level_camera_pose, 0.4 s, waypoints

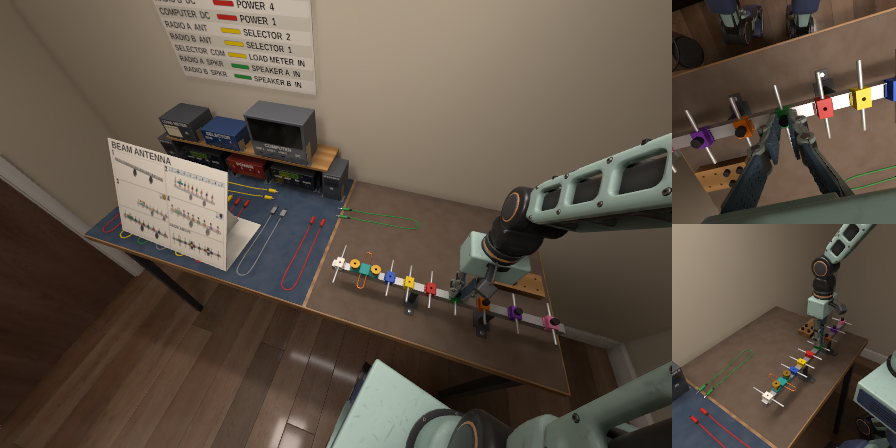R 290 551 239, 0 100 0, -95 0 31, 13. Head 33 52. Camera 676, 0 78 62, 100 0 0
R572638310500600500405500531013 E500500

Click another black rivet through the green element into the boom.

R572639310500600500405500531000 E499500
